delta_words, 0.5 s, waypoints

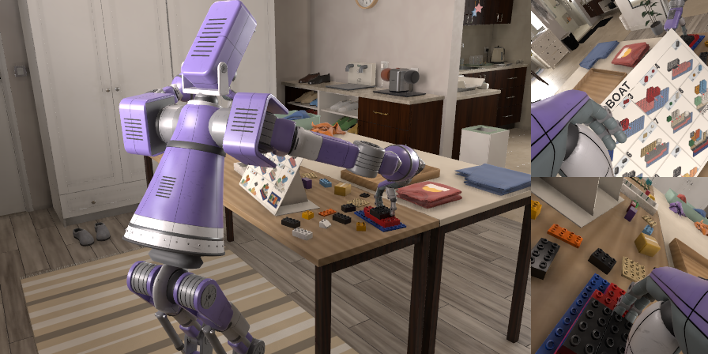R 415 650 1641, -1 100 1, -37 -1 93, 58, tips 15 8 124, 24 81 125, 6 81 125, -10 43 56. L -118 385 1983, 0 100 0, -100 0 -3, 46, tips 15 -17 124, 23 -78 125, 6 -78 125, -10 -41 66. Base. Camera 1498, -1 30 95, 100 3 0

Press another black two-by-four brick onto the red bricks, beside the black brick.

R up 2 near 1 tipaway 0 open 2t500499500i500502500m500501500r500500500 L right 1 away 1 open 1t500500500i500500500r500500499 B500500500
